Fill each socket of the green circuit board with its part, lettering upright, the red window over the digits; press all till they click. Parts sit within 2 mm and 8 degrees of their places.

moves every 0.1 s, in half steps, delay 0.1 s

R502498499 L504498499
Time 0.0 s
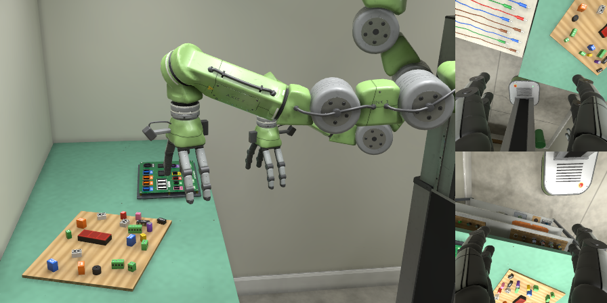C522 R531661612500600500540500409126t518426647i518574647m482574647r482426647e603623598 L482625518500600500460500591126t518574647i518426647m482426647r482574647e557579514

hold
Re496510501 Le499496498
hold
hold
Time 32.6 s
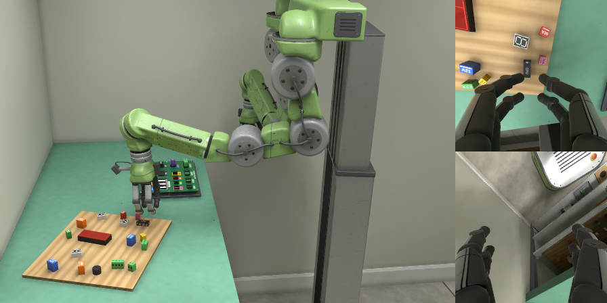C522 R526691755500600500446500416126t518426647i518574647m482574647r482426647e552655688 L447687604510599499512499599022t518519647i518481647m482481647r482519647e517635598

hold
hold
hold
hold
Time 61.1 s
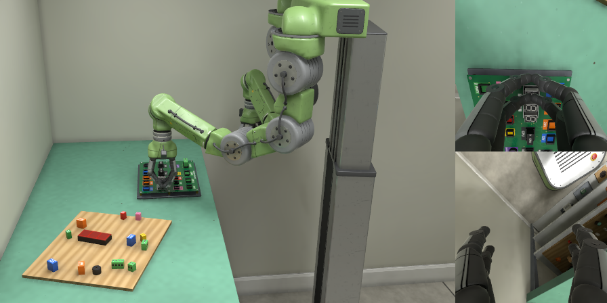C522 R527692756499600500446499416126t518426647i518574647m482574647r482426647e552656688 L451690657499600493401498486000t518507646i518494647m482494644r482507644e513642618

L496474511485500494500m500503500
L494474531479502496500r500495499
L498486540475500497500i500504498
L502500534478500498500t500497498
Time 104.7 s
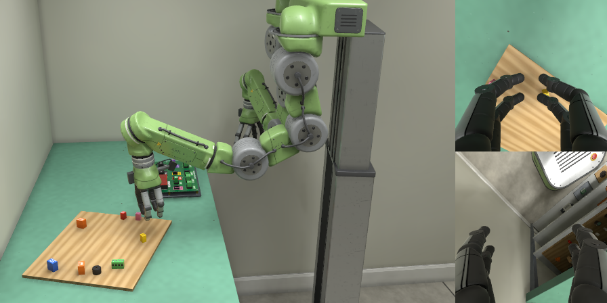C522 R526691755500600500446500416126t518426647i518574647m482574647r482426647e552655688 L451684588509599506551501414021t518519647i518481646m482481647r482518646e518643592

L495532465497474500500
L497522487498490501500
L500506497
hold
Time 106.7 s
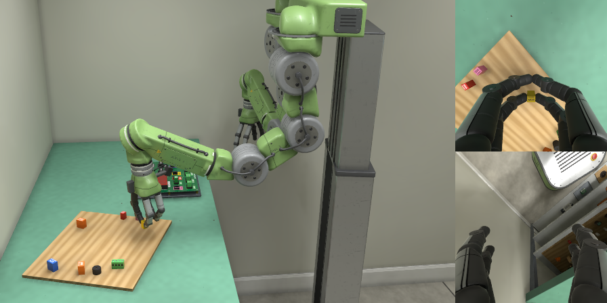C522 R526691755500600500446500416126t518426647i518574647m482574647r482426647e552655688 L451683593508599506559500419000t518508644i518494643m482487646r482513646e520642594

L519482626500518500500m500503499
L518496631502518499500t500504502i500494503m500500501r500500501
L518500631502518499500r500499501
L518500631502518499500r500498501
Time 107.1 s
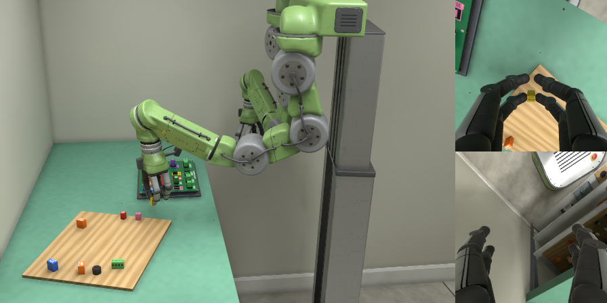C522 R526692755500600500446500416126t518426647i518574647m482574647r482426647e552655688 L454681616509599504549499413007t518512646i518489646m482486647r482515647e521640599

L517498633503520500500
L517498633503520500500
L517500633503518500500r500497499
L519500633503518500500
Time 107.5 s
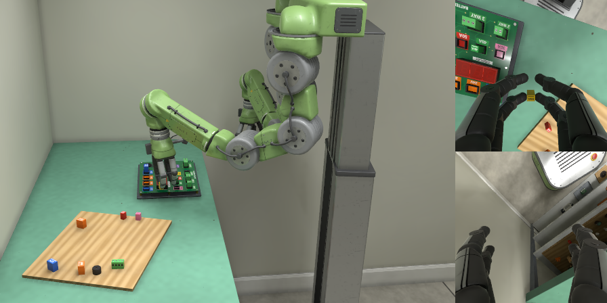C522 R526692755500600500446500416126t518426647i518574647m482574647r482426647e552655688 L457681647510599503535499406009t518513647i518487647m482486647r482514647e516641611

L518498631503518500500m500502499
L517498633501520502500
L517500630501518502500m500503499
L515510621503518500500
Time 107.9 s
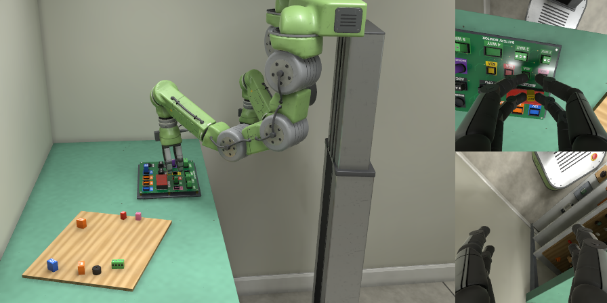C522 R526692756500600500446500416126t518426647i518574647m482574647r482426647e552655688 L460681671510599501523499403009t518513647i518487647m482486647r482514647e512641622

L514520607503516500500r500497499
L510532574503510500500m500503499r500497498
L506536539504504502500
L502526512
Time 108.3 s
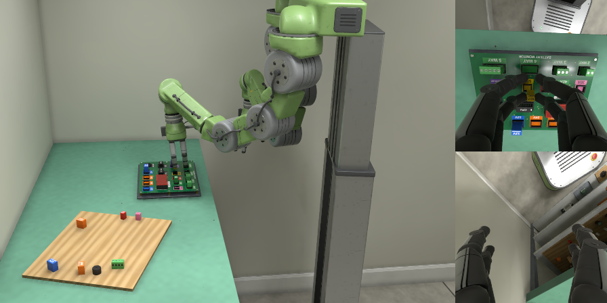C522 R526692756500600500446500416126t518426647i518574647m482574647r482426647e552655688 L463686691511599500514498401009t518513647i518487647m482486647r482513647e508639635

Lm500504499
hold
hold
Le502464499
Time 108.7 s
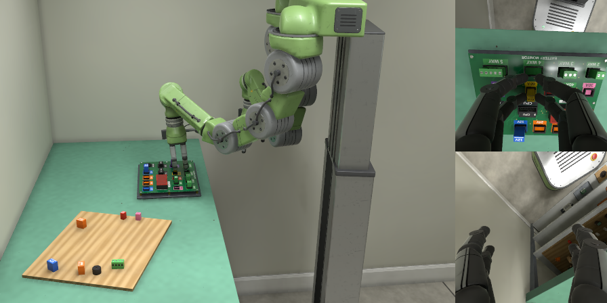C522 R526691755500600500446500416126t518426647i518574647m482574647r482426647e552655688 L463688692510599501514500401009t518513647i518487647m482486647r482513646e508641635

L500500500
L500502500500498500500m500504498
L499504498
L500504497500498500500
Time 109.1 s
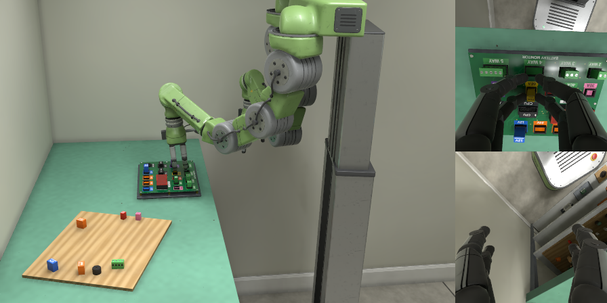C522 R526692756500600500446500416126t518426647i518574647m482574647r482426647e552655688 L462689692510599501515500401009t518513647i518487647m482487647r482514646e508641635

L500504497
L502506499r500496499
L502506499t500502500i500497500m500501499r500498500
L503506497
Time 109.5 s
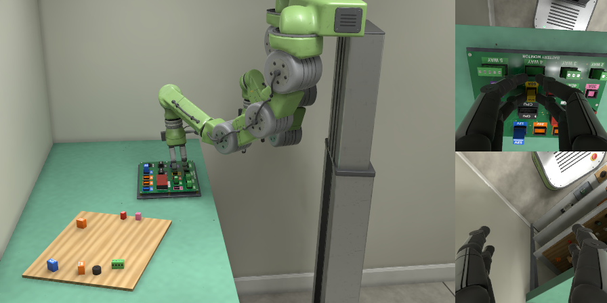C522 R526692756500600500446500416126t518426647i518574647m482574647r482426647e552655688 L462690692510599501516500401010t518514647i518487647m482487646r482514647e508641635

Lt500503500i500497500m500499500r500499500
Lt500503500i500497500m500497500r500501499
L502500499m500497500r500502499
Lm500497500
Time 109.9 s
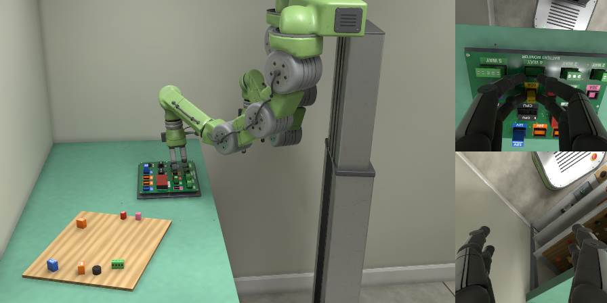C522 R526692756500600500446500416126t518426647i518574647m482574647r482426647e552655688 L462691692510599501516500401018t518517647i518483647m482485646r482515646e508641635

L502494499t500501500i500499500m500497501r500503500
L501468494500498500500
L495446484502494499500
L479446448502482493500
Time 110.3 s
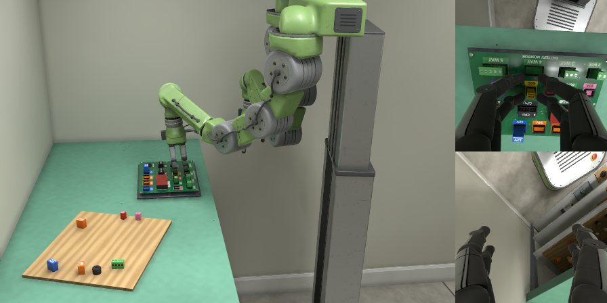C522 R526692756500600500446500416126t518426647i518574647m482574647r482426647e552655688 L462685691510599502517500402019t518518647i518482647m482482647r482518646e507640635

L462462410502470490500
L450480386504462486500
L445492377504458486500
L446496374506456485500
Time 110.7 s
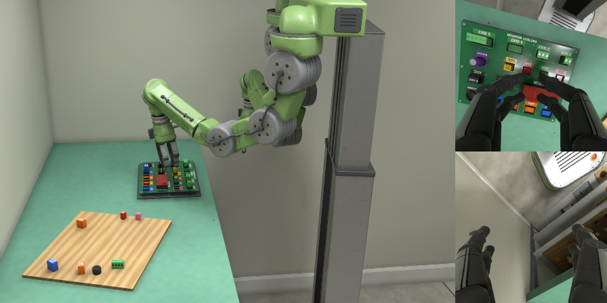C522 R526692755500600500446500416126t518426647i518574647m482574647r482426647e552655688 L452680670517598509541501409019t518518647i518482647m482482647r482518646e503640623

L447498376504456486500
L447498376506458488500
L447498376508458488500
L447498376510458490500
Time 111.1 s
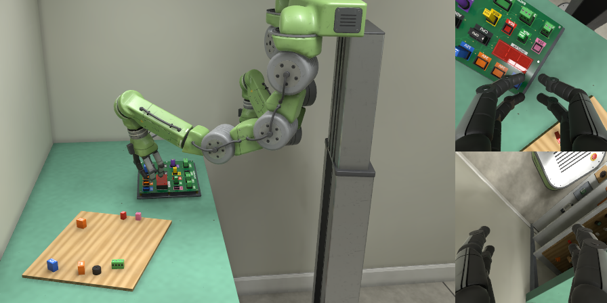C522 R526692756500600500446500416126t518426647i518574647m482574647r482426647e552655688 L442680648522596519564500423019t518518647i518482647m482482647r482518646e500639613

L447500376510458490500
L449510382509460492500
L456520397508464494500
L471532428505476496500
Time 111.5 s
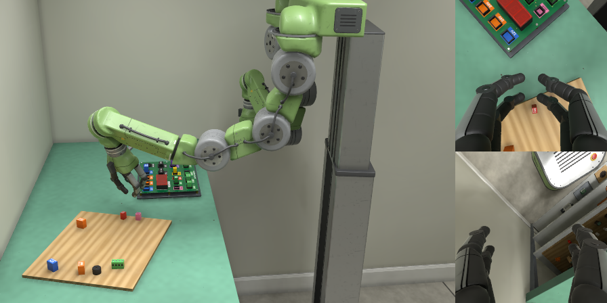C522 R526692755500600500446500416126t518426647i518574647m482574647r482426647e552655688 L432681623521592533584500446019t518518647i518482647m482482647r482518646e495638600

L484536461503488500500
L496526485
L500508497498498501500
hold
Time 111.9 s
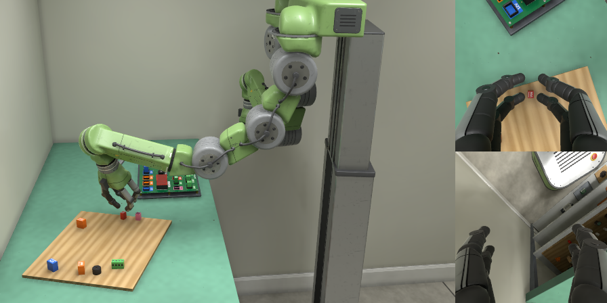C522 R526691755500600500446500416126t518426647i518574647m482574647r482426647e552655688 L428687616519591536588500453019t518518647i518482647m482482647r482518646e493642594

hold
L503510500500498500500
L503520500500496500500t500497500i500502500m500502500r500498500
L503524500t500497499i500505498m500505498r500497499
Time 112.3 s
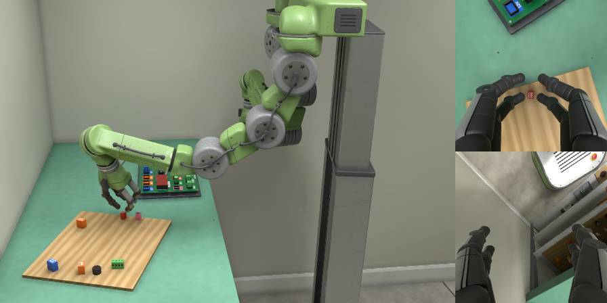C522 R526692755500600500446500416126t518426647i518574647m482574647r482426647e552655688 L428689616519591536589500454019t518518647i518482647m482482647r482518646e493642595

L503522500t500494498i500510497m500510497r500492498
L503518500t500496500i500504500m500504500r500497500
L502508499r500498501
L502504499t500501500i500499500m500501500r500499500
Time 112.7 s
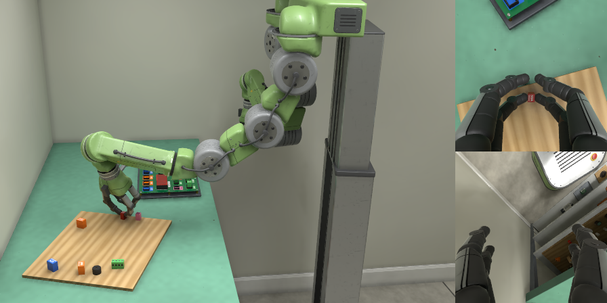C522 R526692755500600500446500416126t518426647i518574647m482574647r482426647e552655688 L428693616519591536589500455007t518512646i518489646m482487646r482514646e494644595

Lt500498498i500505497m500506497r500494497
Lt500494497i500510495m500511495r500489495
L503494500r500490496
L504472502498502501500t500497499i500505498
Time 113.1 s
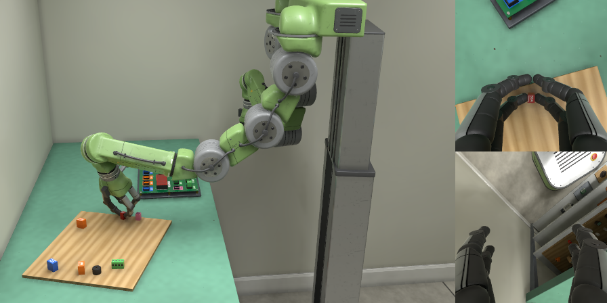C522 R526692755500600500446500416126t518426647i518574647m482574647r482426647e552655688 L428693616518591536589500455000t518509644i518495643m482489645r482512645e493644595

L506450508495508504500t500501500i500499501m500505498r500495498
L520444528489530509500t500504502i500494503m500501500r500499500
L534452552484556513500
L545466569483574514500t500501500i500500499m500505498r500495498
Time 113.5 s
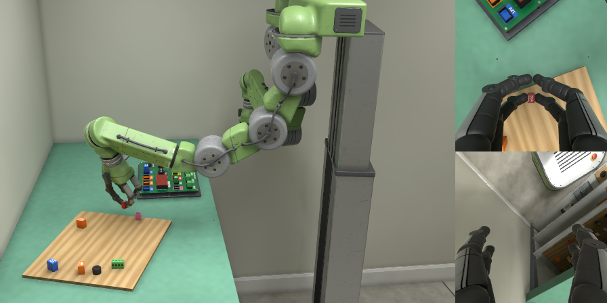C522 R526691755500600500446500416126t518426647i518574647m482574647r482426647e552655688 L432683622519595526578501438004t518512645i518491645m482488646r482513646e495640599

L550482575484584515500t500495498i500507497m500510496r500490496
L550494575488588514500
L549500574494590512500t500495498i500506498m500511496r500489496
L546500571499590508500t500499500i500501500m500508497r500492498
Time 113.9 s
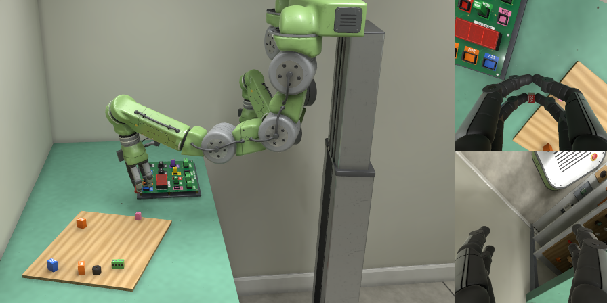C522 R526692756500600500446500416126t518426647i518574647m482574647r482426647e552655688 L441681637518598505527500404000t518508644i518495643m482489645r482512645e502635610

L545500569499590506500t500503501i500496502m500502499r500498499
L541498570500588500500r500498499
L539500571500590497500t500501501i500498501m500504499r500496499
L535498572498590494500t500496499i500505498m500509497r500491497
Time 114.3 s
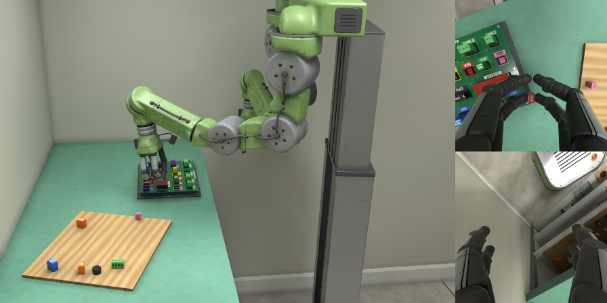C522 R526692755500600500446500416126t518426647i518574647m482574647r482426647e552655688 L449681650517598495472500404002t518511645i518492644m482488645r482513645e505633616

L535498572497588493500t500495498i500507497m500511496r500489496
L534498575492588491500t500496498
L533500576487588490500t500499499i500501499m500508497r500492497
L530506573483582491500t500503501i500496501m500502499r500498499
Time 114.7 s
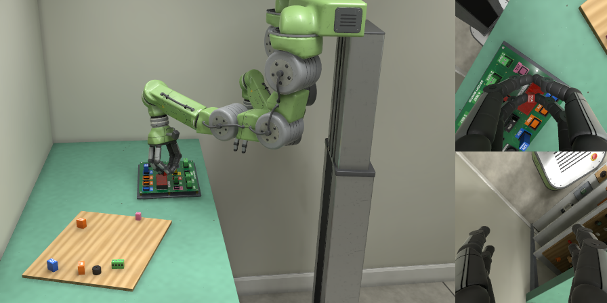C522 R526692756500600500446500416126t518426647i518574647m482574647r482426647e552655688 L456681667514596477415499447000t518508644i518495643m482489645r482512646e506624630

L527512566481572492500
L520524548482552494500t500501501i500498501m500504499r500496499
L513530528488530497500t500497499i500505499m500509497r500491497e498486542
L506524511494514499500t500495497i500507497m500511495r500488495e499494521
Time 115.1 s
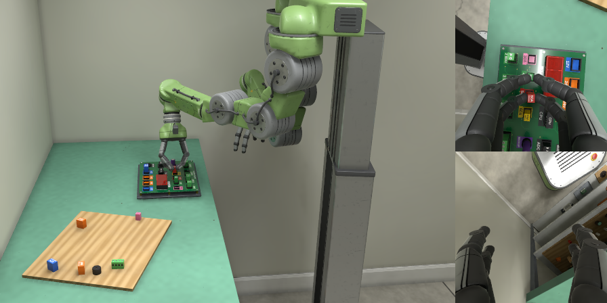C522 R526692756500600500446500416126t518426647i518574647m482574647r482426647e552655688 L460685677507592461401500483002t518510645i518492644m482488646r482513646e505620641

Lt500496498e499500506
Lt500499500i500501499m500508497r500492497
Lt500503502i500496502m500502500r500498500
Lt500503501i500496502
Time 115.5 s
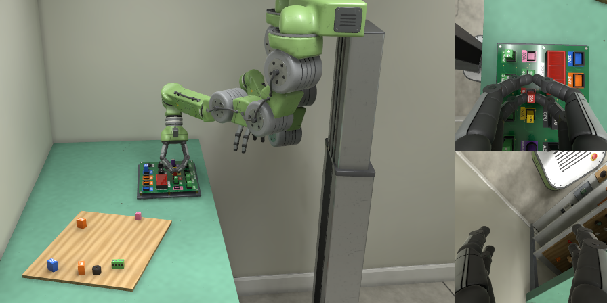C522 R526692755500600500446500416126t518426647i518574647m482574647r482426647e552655688 L460687678505591460401500487000t518509644i518495643m482489646r482512645e505619644

Lt500501500i500499501m500505498r500496498
Lt500496498i500505498m500510496r500490496
L503504497500500500500t500495498i500507497m500511495r500489495
L503510497i500506497m500511495
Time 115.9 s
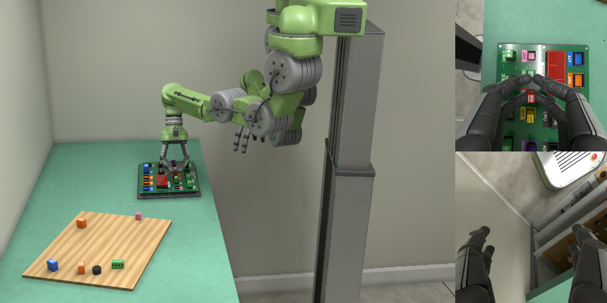C522 R526692756500600500446500416126t518426647i518574647m482574647r482426647e552655688 L460687678505591460401500486000t518509644i518495644m482489646r482512646e505619644

L503510497t500499500i500502499m500508497r500492497
L500506497t500503501i500496501m500502499r500498499
L500506497i500495502m500501500r500499500
Lt500505501i500493502m500498500r500501500
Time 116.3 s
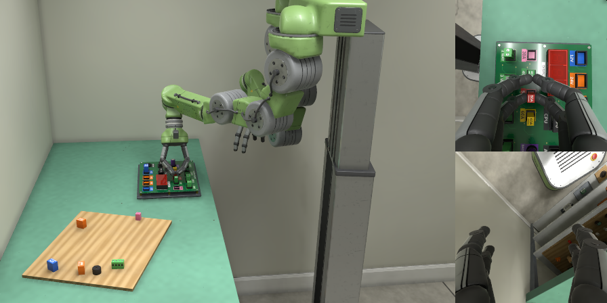C522 R526692756500600500446500416126t518426647i518574647m482574647r482426647e552655688 L460689678505591460401500487001t518510645i518493644m482488646r482513645e505621644

Lt500506502i500491502m500496501r500503501
Lm500496501r500504501
Lr500503501
L503496497t500502500i500497500m500497500r500503500
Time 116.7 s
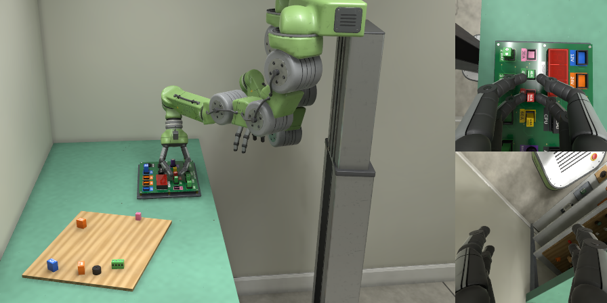C522 R526692756500600500446500416126t518426647i518574647m482574647r482426647e552655688 L460690678505591460401500486015t518516647i518485646m482484647r482516646e505621644

L503474495t500504500i500496501m500496500r500504500
L500450487506494501500r500503500
L490450452514470504500
L479470409522444505500i500499500
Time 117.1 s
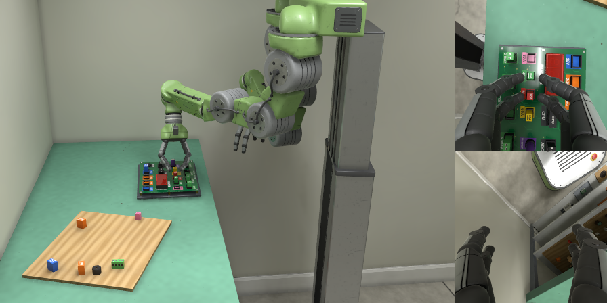C522 R526692756500600500446500416126t518426647i518574647m482574647r482426647e552655688 L460683676506593463401500483022t518519647i518481647m482481647r482519647e506619642

L472486382523426507500
L470496376520420509500
L469500379513418510500
L469502381509418511500
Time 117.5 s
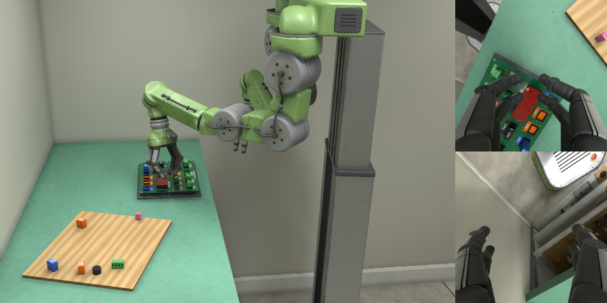C522 R526691755500600500446500416126t518426647i518574647m482574647r482426647e552655688 L453681650514598486428500431023t518520647i518480647m482480647r482520647e509628618

L467502385506418511500
L467502385505418509500
L464500388502418506500
L463500386499418506500
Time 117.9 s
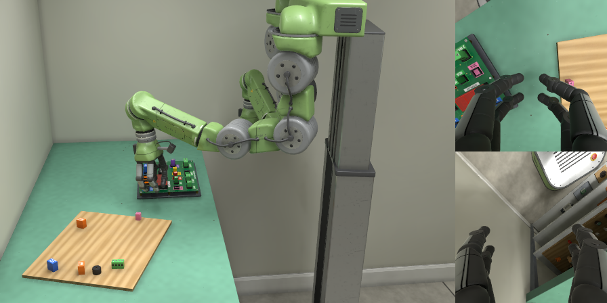C522 R526692756500600500446499416126t518426647i518574647m482574647r482426647e552655688 L447681630513599497472501404023t518520647i518480647m482480647r482520647e511633608

L461502388498420504500
L460502389498420504500
L458500390498420504500
L457498389497420503500
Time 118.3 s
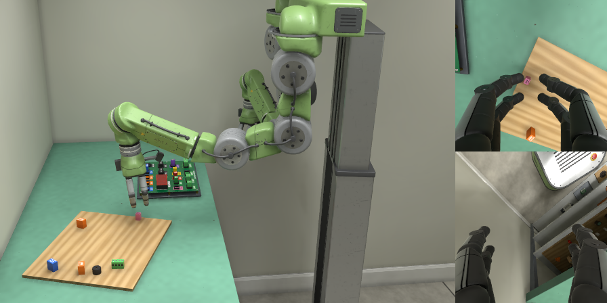C522 R526692755500600500446500416126t518426647i518574647m482574647r482426647e552655688 L438682607510599504530501405023t518520647i518480647m482480647r482520647e508637599

L456498387498420501500
L453498387498420501500
L451500385500418500500
L451498385500418500500
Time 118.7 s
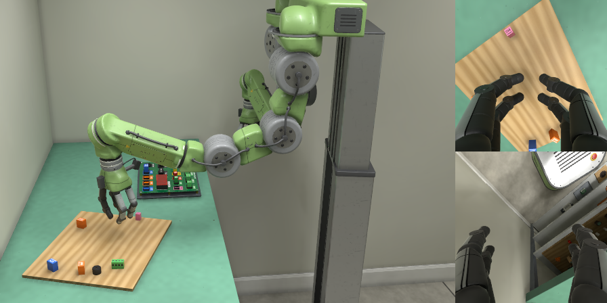C522 R526691755500600500446500416126t518426647i518574647m482574647r482426647e552655688 L429682584506599508578500437023t518520647i518480647m482480647r482520647e500638590

L450498384498420501500
L450500384498420501500
L454506391498426501500
L458514403498434501500
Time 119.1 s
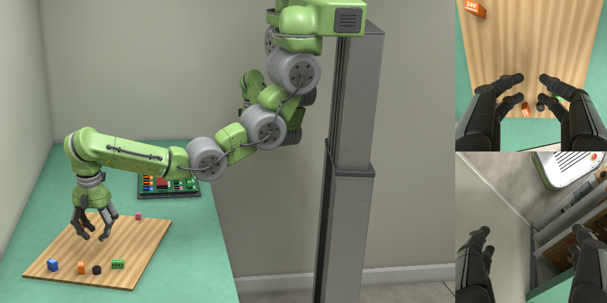C522 R526691755500600500446500416126t518426647i518574647m482574647r482426647e552655688 L418682559502599511600499491023t518520647i518480647m482480647r482520647e490636578

L471526431498454501500
L483532463500474503500
L494524487500488503500
hold
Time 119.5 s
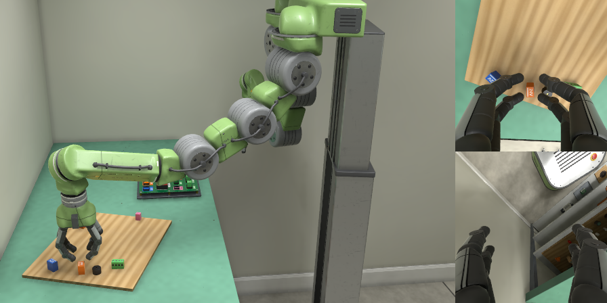C522 R526691755500600500446500416126t518426647i518574647m482574647r482426647e552655688 L412688546499599511598499521023t518520647i518480647m482480647r482520647e484631569

hold
hold
hold
L501500502
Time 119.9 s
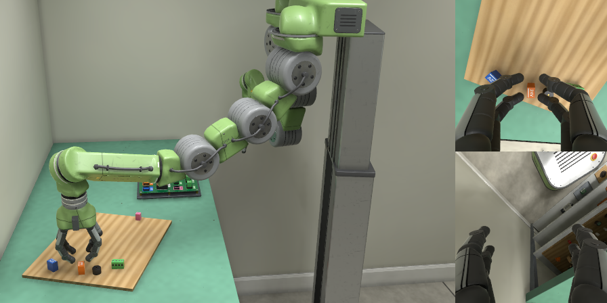C522 R526691755500600500446500416126t518426647i518574647m482574647r482426647e552655688 L412688546498599511598500521023t518520647i518480647m482480647r482520647e485631570

L501504502
L501512502
L504516502t500498499i500503499m500502499r500498499
L503518500t500495499i500508498m500508498r500493498
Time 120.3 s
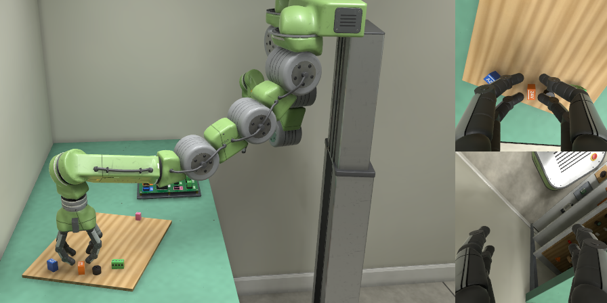C522 R526691755500600500446500416126t518426647i518574647m482574647r482426647e552655688 L412691546498599511598500521022t518519647i518481647m482481647r482519646e485632570

L503516500t500496500i500504500m500504500r500496500
L501512502t500496501i500503501m500503501r500497501
L501504502498498501500t500500499i500501500m500501500r500500501
L503500500t500497498i500506497m500506497r500495497
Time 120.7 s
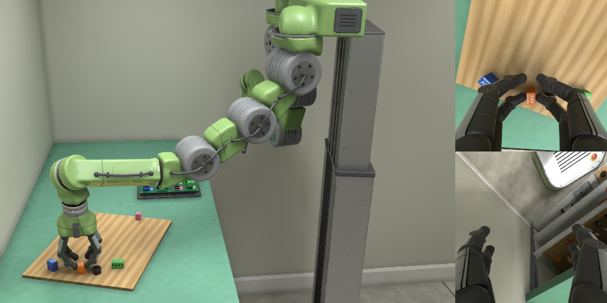C522 R526691755500600500446500416126t518426647i518574647m482574647r482426647e552655688 L412694547498599511598500521013t518515647i518485647m482485647r482515646e485632570

L503498500t500494497i500510495m500511495r500490495
Lt500494498i500509496r500489496
L503488503500502500500
L504464505500504500500r500491497
